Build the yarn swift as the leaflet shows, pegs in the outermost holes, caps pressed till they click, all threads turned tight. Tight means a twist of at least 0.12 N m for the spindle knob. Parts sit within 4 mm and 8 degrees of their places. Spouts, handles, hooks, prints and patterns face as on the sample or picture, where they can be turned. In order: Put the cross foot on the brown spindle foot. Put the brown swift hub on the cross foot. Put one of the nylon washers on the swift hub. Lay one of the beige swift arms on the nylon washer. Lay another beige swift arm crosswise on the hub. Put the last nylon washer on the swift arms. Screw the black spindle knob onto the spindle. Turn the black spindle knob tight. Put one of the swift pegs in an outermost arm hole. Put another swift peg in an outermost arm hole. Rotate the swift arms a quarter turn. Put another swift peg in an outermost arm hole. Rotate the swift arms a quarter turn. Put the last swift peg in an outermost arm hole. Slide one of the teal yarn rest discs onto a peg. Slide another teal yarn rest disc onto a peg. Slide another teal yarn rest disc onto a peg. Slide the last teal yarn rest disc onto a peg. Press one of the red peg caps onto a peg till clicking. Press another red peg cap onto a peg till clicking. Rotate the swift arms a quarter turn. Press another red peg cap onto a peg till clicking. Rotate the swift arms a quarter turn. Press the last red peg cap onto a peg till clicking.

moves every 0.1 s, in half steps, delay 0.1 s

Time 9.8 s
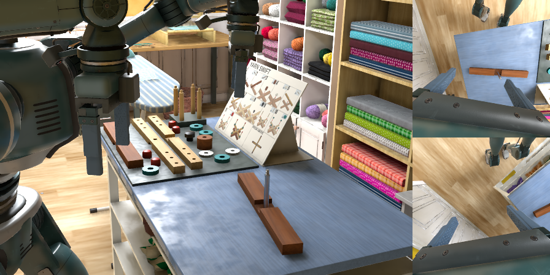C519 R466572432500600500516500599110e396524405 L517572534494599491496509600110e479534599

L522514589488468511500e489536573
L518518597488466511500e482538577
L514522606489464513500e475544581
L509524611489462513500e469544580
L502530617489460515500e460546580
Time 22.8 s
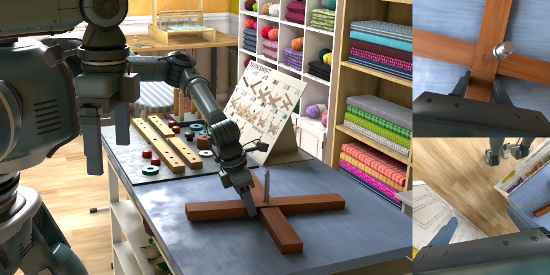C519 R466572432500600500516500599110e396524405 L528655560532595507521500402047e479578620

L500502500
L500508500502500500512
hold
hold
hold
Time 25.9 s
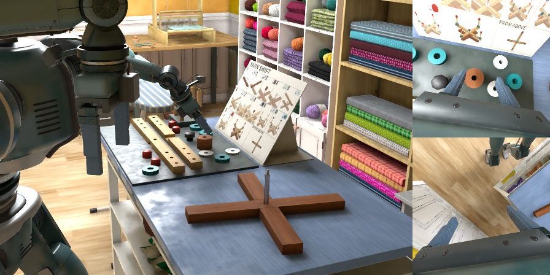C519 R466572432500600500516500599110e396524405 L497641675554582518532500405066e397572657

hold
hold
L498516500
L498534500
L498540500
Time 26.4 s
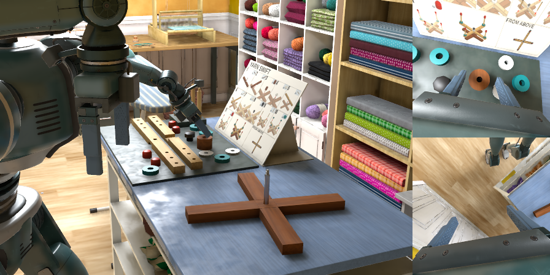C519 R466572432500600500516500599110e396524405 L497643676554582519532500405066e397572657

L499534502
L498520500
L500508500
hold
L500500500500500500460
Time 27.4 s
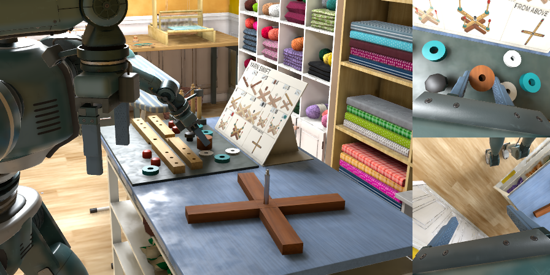C519 R466572432500600500516500599110e396524405 L497651676554582519532500405049e400572658

L500496500500500500490
L500480500
L501460498
L504438491e476502496
L509426479e481502497
L518430450e496500499
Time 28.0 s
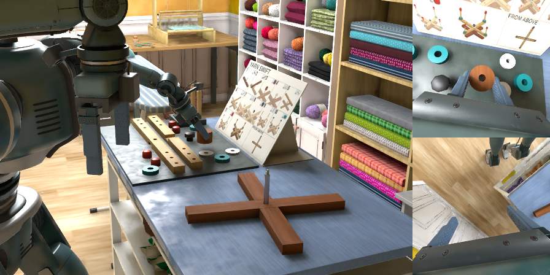C519 R466572432500600500516500599110e396524405 L497643676554582519532501405049e397572657

L528446421e515500502
L536462404e534500506
L538478398498500500500e547500507
L538486396e559502506
L538486396
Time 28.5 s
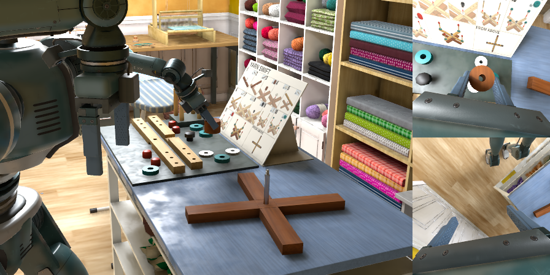C519 R466572432500600500516500599110e396524405 L505629653554582519532500405049e405572658

L538488396
L538488396
L538486396
L537484394
L538484396
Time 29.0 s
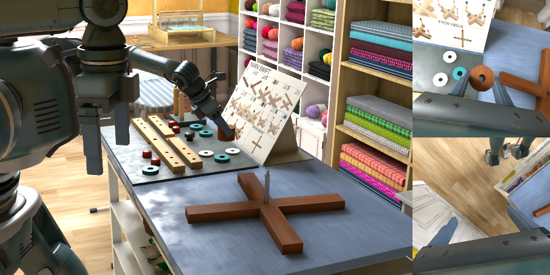C519 R466572432500600500516500599110e396524405 L515626627554582519532500405049e423571658

L538484396
L538482396
L536482396e602486448
L538480398500498500500e600482440
L538478398e595484433
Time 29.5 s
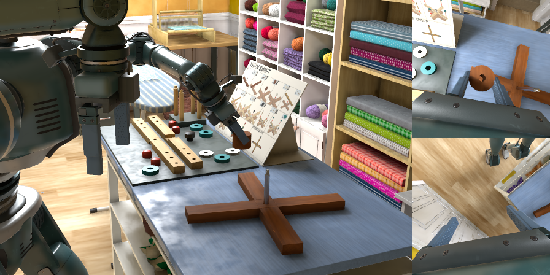C519 R466572432500600500516500599110e396524405 L526621597554582519533500406049e456567645

L536480398e587488427
L536480398e580484418
L537488400e572488416
L534498407
L523514435500500500500
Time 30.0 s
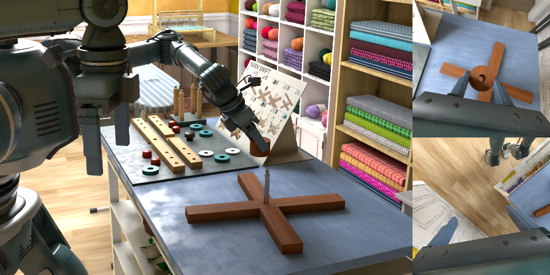C519 R466572432500600500516500599110e396524406 L535617572554582519534500406049e473564629

L512526466
L505520488
hold
hold
hold
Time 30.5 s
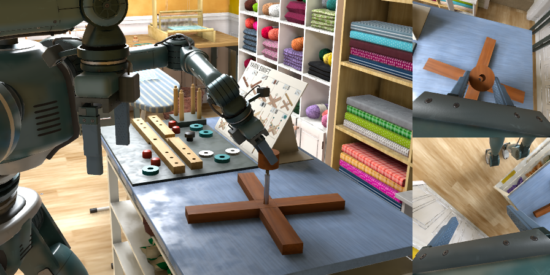C519 R466572432500600500516500599110e396524406 L539620562554582519534500406049e479566620

L498508500
L496516501
L496522501
L498520500
L500512500
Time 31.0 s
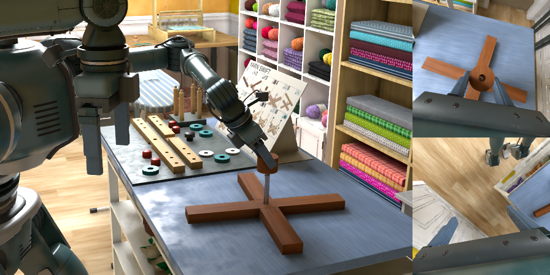C519 R466572432500600500516500599110e396524406 L538624563554582519534500406049e479568620

hold
L500500500
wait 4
L500502500
L500510500
L500516500
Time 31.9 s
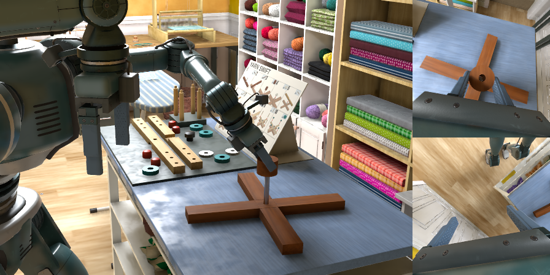C519 R466572432500600500516500599110e396524406 L538626563554582519534500406049e479569620

L500512500
hold
hold
L500504502489500499500
L499498504480500495500
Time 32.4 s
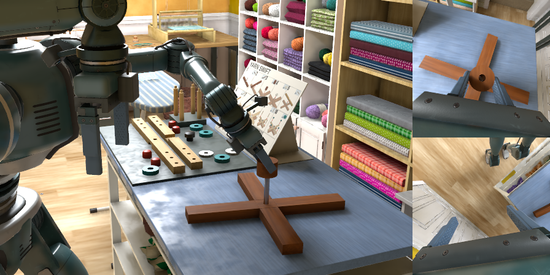C519 R466572432500600500516500599110e396524406 L538626563555582517534497406049e479569621

L499498504484500496500
L500500502493500498500
L501502498
L501502496
L501500496
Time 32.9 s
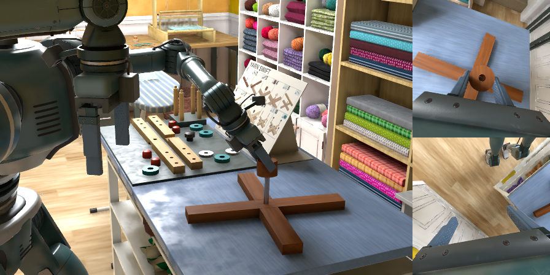C519 R466572432500600500516500599110e396524406 L538626563557581511533490406049e477570624

L501500498502500501500
L501504496511500503500
L501506496518500506500
L501504498514500505500
hold
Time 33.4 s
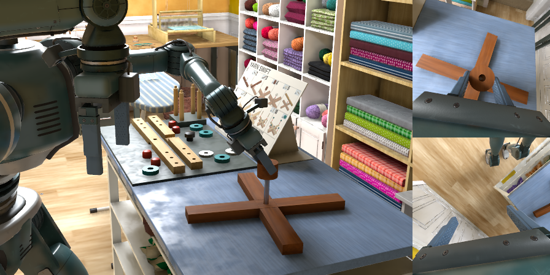C519 R466572432500600500516500599110e396524406 L538627562554582519534499406049e479570620

hold
hold
hold
L500502500
hold
hold
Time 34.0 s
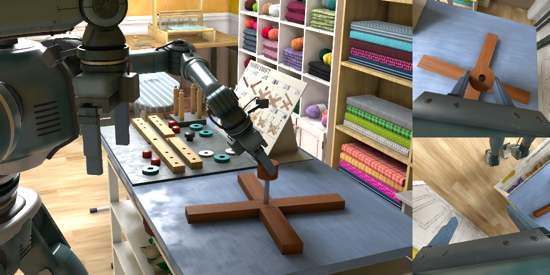C519 R466572432500600500516500599110e396524406 L538627562554582519534500406049e480570619

hold
L500520500
L500542500
L500566500e504526491
L500576500e504526491
L500566500
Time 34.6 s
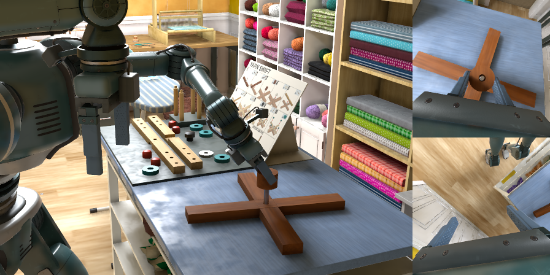C519 R466572432500600500516500599110e396524406 L538636562554582519534500406049e480573619

L500548500500500500512
L500522500
L498508500
hold
hold
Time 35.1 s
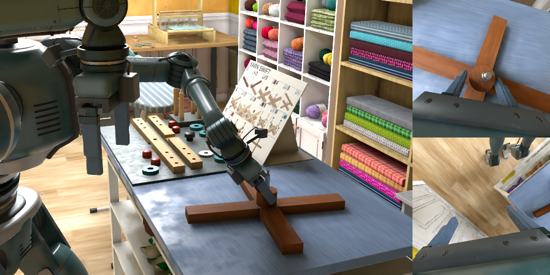C519 R466572432500600500516500599110e396524406 L538646562554582519534500406061e481578617

hold
hold
hold
L500498500
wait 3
L500480500
L500454500
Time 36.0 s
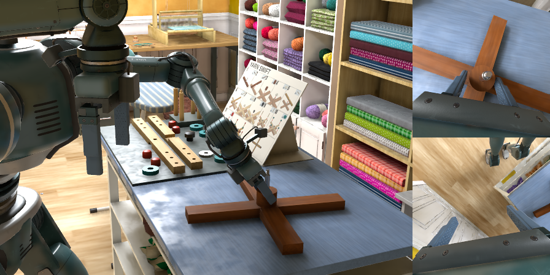C519 R466572432500600500516500599110e396524406 L538645562554582519534500406061e481577617

L500426502
L500406506
L497394511500502502500
L492392516e485448522
L484398533e473450540
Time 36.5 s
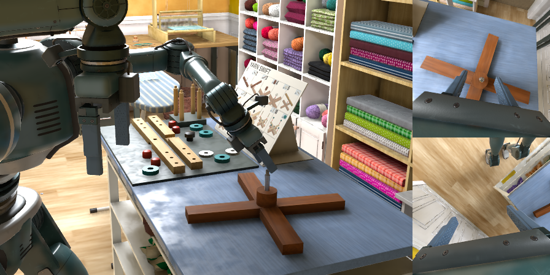C519 R466572432500600500516500599110e396524406 L537620564553582519533500406061e478566622

L476416551499502502500
L468462576499504504500
L459510593499504504496
L457536599499504502500
L456542598499506502500
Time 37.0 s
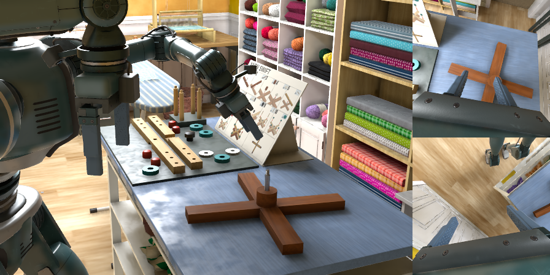C519 R466572432500600500516500599110e396524405 L528613585552584516530500405057e462565641

L458542597500506502500
L458540597500506502500
L459538599500508502500
L461534598500508500500
L461534600500508500500
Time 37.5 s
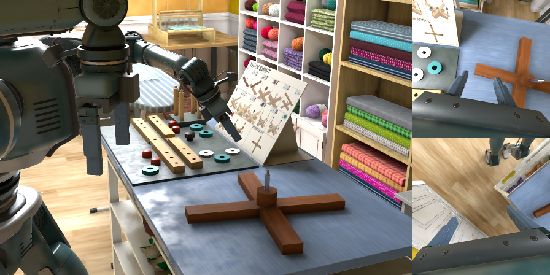C519 R466572432500600500516500599110e396524405 L517623611552584513523500403057e434570656

L460534603500508500500e389510519
L460532603500504498500e396510512
L462530602499502496500e404512503
L464528604501500496500
L464532602
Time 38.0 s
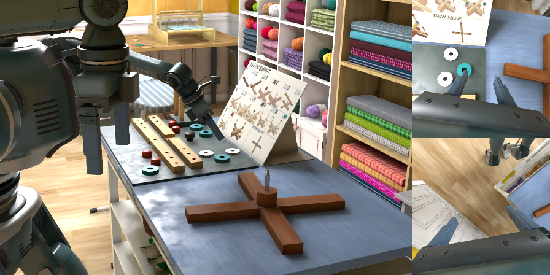C519 R466572432500600500516500599110e396524405 L506632639554583510519500402057e408572659

L463540598501498498500
L468544586501498496500
L478546561
L489540532
L497524511502500500500
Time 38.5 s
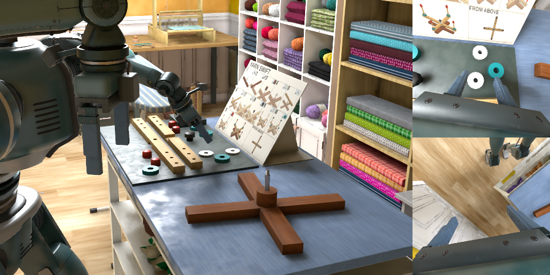C519 R466572432500600500516500599110e396524405 L499642657556582511520500402057e398571658

hold
hold
hold
L500512500
L500526502e506508500
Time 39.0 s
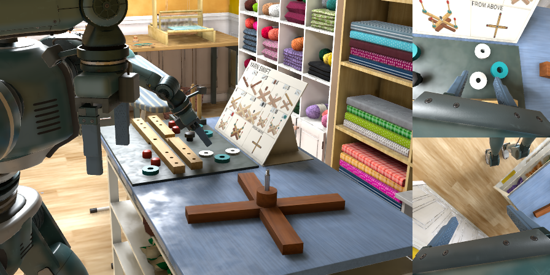C519 R466572432500600500516500599110e396524405 L499644658556582512520500402057e399571658

L501534504
L500536502
L498534500
L498528500
L500516500
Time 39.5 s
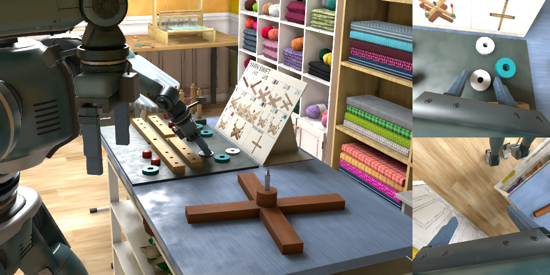C519 R466572432500600500516500599110e396524406 L499653658556582512520500402057e402572658

hold
hold
L500500500500500500460
L500500500500500500460
L500500500500500500460
L500500500500500500460
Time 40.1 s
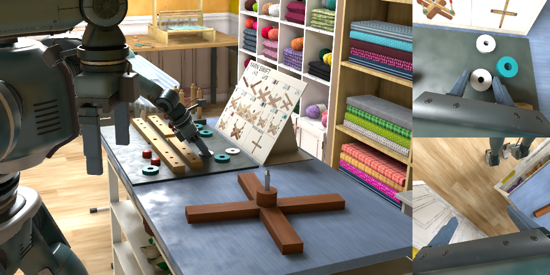C519 R466572432500600500516500599110e396524406 L499654658556582512520500402048e403572658

L500500500500500500490
L500500500500500500490
L500496500500500500490
L500482500
L502462500
L502442493
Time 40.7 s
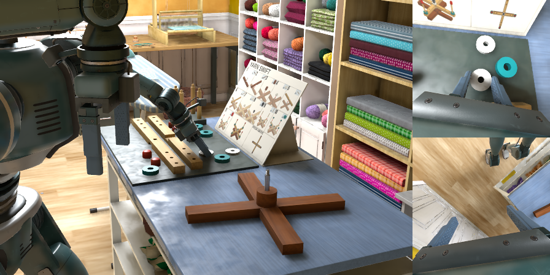C519 R466572432500600500516500599110e396524406 L499653658556582512520500402045e402572658

L506430482
L518432458500502500500
L532444430498504500500
L539462410500504500500e547506505
L540476403500504500500e559508504
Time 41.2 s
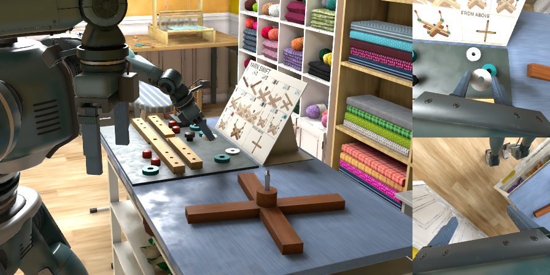C519 R466572432500600500516500599110e396524406 L504635647556582511519500402045e404571658

L541482401500504500500e571506503
L541484401498504500500
L541484401500504500500
L541484401500504500500
L539484400500504500500
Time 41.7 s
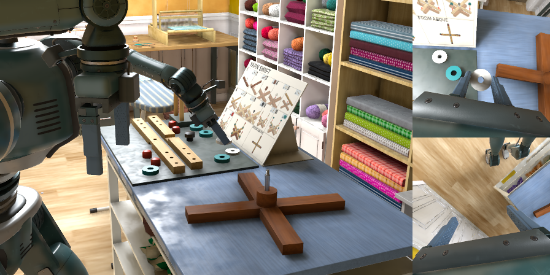C519 R466572432500600500516500599110e396524406 L515630621556582509515500401045e426571658

L539484402
L539482402500502500500
L541480401500504500500
L540480403e594484448
L540480403500504500500
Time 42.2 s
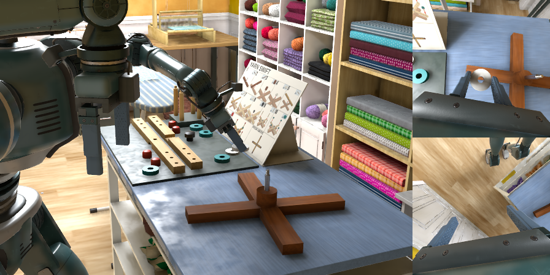C519 R466572432500600500516500599110e396524406 L525626597557582508513500401045e447570650

L540478403
L540480403498504500500
L538486404
L535496411500504500500
L524512438e541500450
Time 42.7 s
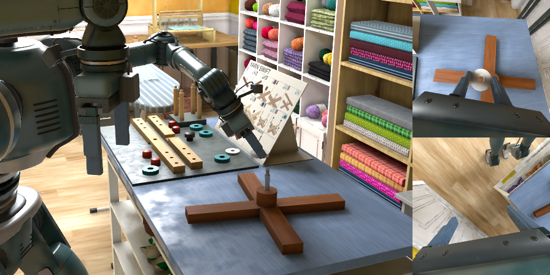C519 R466572432500600500516500599110e396524406 L536621568556582506510500400045e473567630

L515522467500504498500e521500470
L506518490500502498500e506504492
hold
L500498500
hold
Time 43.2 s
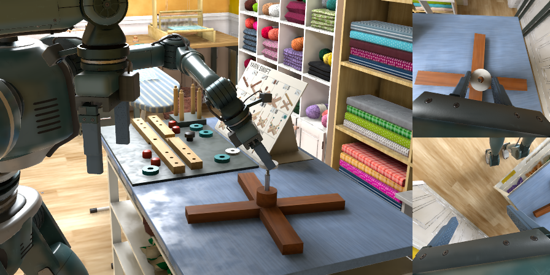C519 R466572432500600500516500599110e396523405 L539624562557582505508500400045e476567626

L500500500
L499502502
L497506503
L497512503
L499516502
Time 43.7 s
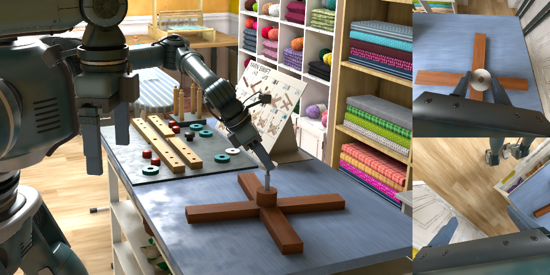C519 R466572432500600500516500599110e396523405 L539625562557582505508500400045e475567626

L500518502
L500516500
L500510498
hold
L500500500
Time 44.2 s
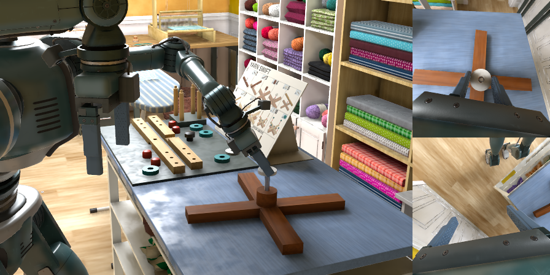C519 R466572432500600500516500599110e396523405 L539629562557582505508500400045e476569626

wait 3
L502502500
L502510500
L500518500
hold
L498512500
